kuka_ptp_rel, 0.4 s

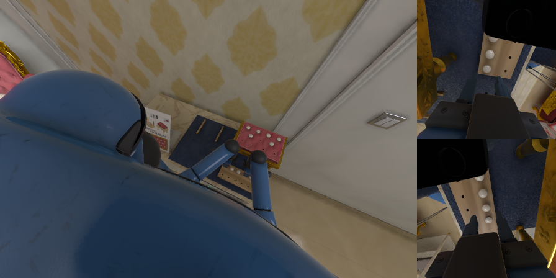R joints -31 4 91 -1 -96 -67, 418 -35 106, 0 -1 -100, 99 14 0, 42. L joints -19 -4 101 1 -96 -63, 399 96 106, 0 0 -100, -99 -14 0, 42. Torso joints 830. Base. Camera 98 14 941, 39 29 -87, 57 -82 -2

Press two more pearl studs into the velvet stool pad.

R: PTP_REL {A1 -0.09, A2 0.11, A3 -5.12, A4 0.02, A5 4.99, A6 0.19}
L: PTP_REL {A1 -0.13, A2 0.04, A3 -4.95, A4 -0.01, A5 4.90, A6 0.07}
